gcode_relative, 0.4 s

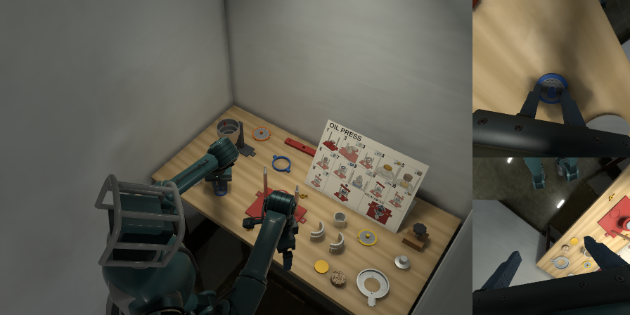R 406 -91 1203, 0 0 -100, 0 100 0, 110. L 324 476 801, 1 0 -100, -96 27 -1, 34. Base. Camera 203 -694 2307, 11 65 -75, 97 -24 -6

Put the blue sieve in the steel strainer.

T2 G91 G1 X0.0 Y0.1 Z-0.3 A0.0 B-0.3 C0.3 S0.2
